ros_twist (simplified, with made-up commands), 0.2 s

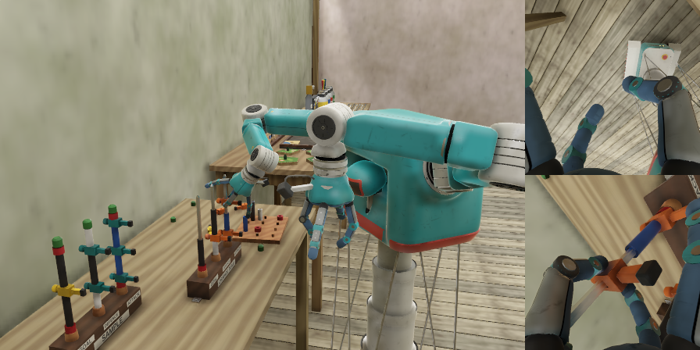R 407 -350 212, 44 -51 -74, 54 81 -24, 17, tips 0 -15 123, 83 0 118, 0 15 123, -82 0 118. L 388 360 367, 0 0 -100, 75 -66 0, 30, tips 0 22 123, 96 0 109, 0 -22 123, -96 0 108. Base. Camera 749 1100 728, -29 -91 -28, -95 31 -2

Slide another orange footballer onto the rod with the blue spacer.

right_twist: {linear: {x: 0.000, y: 0.000, z: -0.086}, angular: {x: 0.00, y: 0.00, z: 0.00}}
right_gripper: {position: 0.002}
right_thumb: {thumb_x: 0.000, thumb_y: 0.000, thumb_z: 0.000}
right_index: {index_x: 0.000, index_y: 0.000, index_z: 0.000}
right_middle: {middle_x: 0.000, middle_y: 0.000, middle_z: 0.000}
right_ring: {ring_x: 0.000, ring_y: 0.000, ring_z: 0.000}
left_twist: {linear: {x: 0.000, y: 0.000, z: 0.000}, angular: {x: 0.00, y: 0.00, z: 0.00}}
left_gripper: {position: 0.031}
left_thumb: {thumb_x: 0.000, thumb_y: 0.000, thumb_z: 0.000}
left_index: {index_x: 0.000, index_y: 0.000, index_z: 0.000}
left_middle: {middle_x: 0.000, middle_y: 0.000, middle_z: 0.000}
left_ring: {ring_x: 0.000, ring_y: 0.000, ring_z: 0.000}
cmd_vel: {linear: {x: 0.000, y: 0.000}, angular: {z: 0.00}}
